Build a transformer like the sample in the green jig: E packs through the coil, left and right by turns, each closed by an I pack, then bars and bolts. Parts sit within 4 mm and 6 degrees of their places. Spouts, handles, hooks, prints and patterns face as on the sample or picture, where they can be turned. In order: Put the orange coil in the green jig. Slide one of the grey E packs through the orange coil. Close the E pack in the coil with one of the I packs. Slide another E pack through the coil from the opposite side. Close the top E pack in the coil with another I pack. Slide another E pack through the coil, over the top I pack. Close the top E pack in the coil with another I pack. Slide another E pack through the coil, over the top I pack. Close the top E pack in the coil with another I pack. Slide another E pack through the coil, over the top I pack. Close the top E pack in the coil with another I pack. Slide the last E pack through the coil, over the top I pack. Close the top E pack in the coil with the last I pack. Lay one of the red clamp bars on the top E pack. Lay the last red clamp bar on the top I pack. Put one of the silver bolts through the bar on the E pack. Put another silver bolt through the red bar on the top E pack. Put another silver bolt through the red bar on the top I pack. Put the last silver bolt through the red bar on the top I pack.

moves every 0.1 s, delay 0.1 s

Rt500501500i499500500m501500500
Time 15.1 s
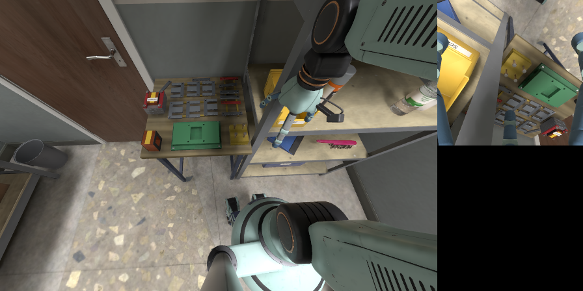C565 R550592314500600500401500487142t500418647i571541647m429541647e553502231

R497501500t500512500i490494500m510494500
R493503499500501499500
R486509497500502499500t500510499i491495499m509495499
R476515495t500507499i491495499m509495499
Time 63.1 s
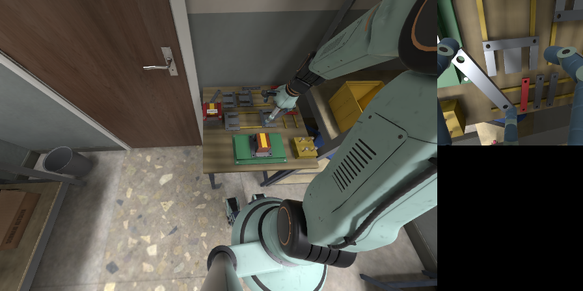C565 R561632356488597520547488587111t500430647i545526648m442536647e556510282

R462497488500481501500
R464499486500481501500
R466501484499481500500
R469503482499481500500
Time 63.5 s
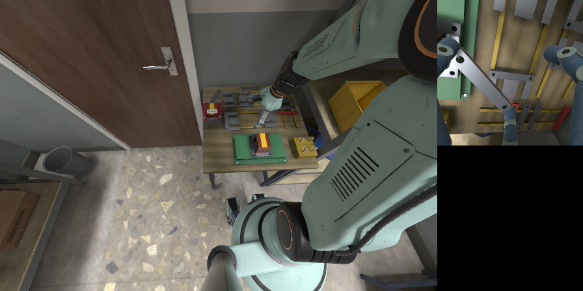C565 R545631351483597516520488597112t500429647i545526648m441535647e552509279

R472505480500481501500
R477508477500481501500
R481510475500481500500
R487512474499481500500
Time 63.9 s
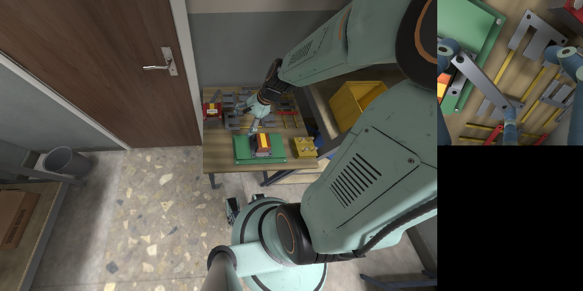C565 R532633342479597510492488599112t500429647i545526648m440535647e550508277

R492514473499482500500
R497515471500482500500
R501515470500482500500
R503513475499485500500
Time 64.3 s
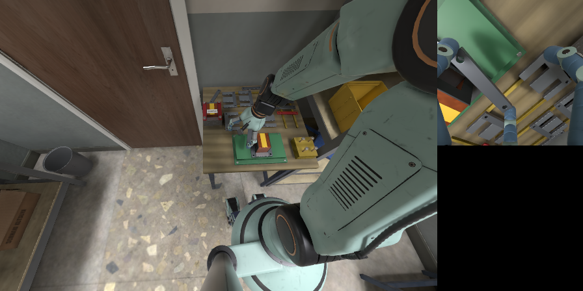C565 R528639330478597504464488593112t500429647i545526648m440535647e549508276

R504510481499489500500
R504507488500493500500
R503504493500496500500
R501502496
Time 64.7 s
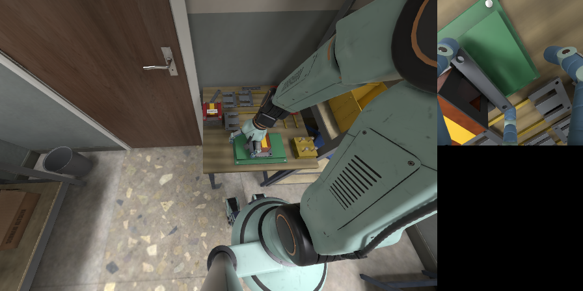C565 R529644321477597500449488585112t500429647i545526648m440535647e549508277

hold
hold
R500499500
R501500500
R503503500501499499500
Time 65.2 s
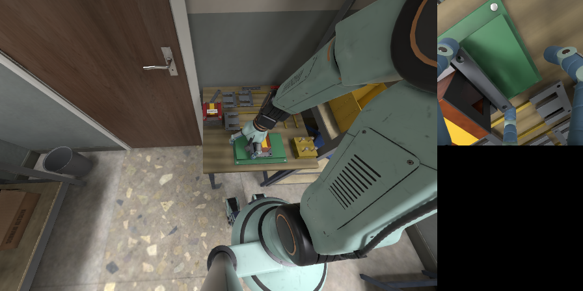C565 R530644320477597499448489584112t500429647i545526648m440535647e549508277

R505506500
R505507500t501511502
R504505500501500500500t501511502
Rt501511501m510486501
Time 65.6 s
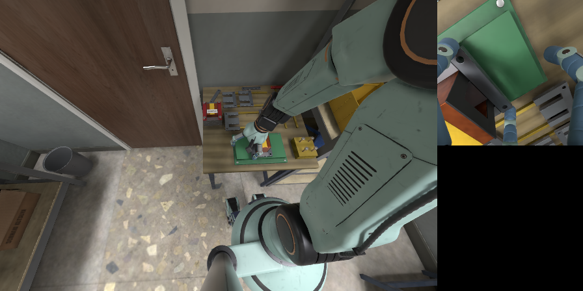C565 R532647320478597500447488584112t500429647i545526648m440535647e549509279

Rt501511501
Rt501511501
Rt501511502
R500501500t501508501m508491501
Rt500503501m503497501
Rt500499500i501501500m499500500
R500500500500500501500t500497500i503502500m497501500
